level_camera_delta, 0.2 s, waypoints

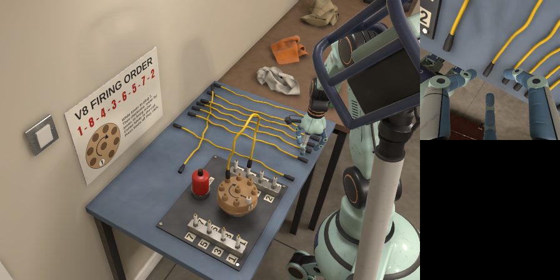R 370 1014 1041, -5 100 -7, 52 8 85, 56, tips 0 -36 146, 31 18 147, -31 18 147. Base. Camera 1904, 1 69 73, 100 -1 0

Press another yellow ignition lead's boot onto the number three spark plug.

R500509500500500499501t500499500i500500500m500501500
